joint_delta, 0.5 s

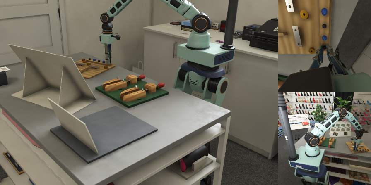R joints 46 50 -13 84 13 48 -6, 364 -468 44, 0 0 -100, -84 -54 -1, 13. Torso joints 429. Base. Camera 1461 1073 638, -61 -68 -40, -75 66 1

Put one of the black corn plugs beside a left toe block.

R464441495534483526513494 B500500500
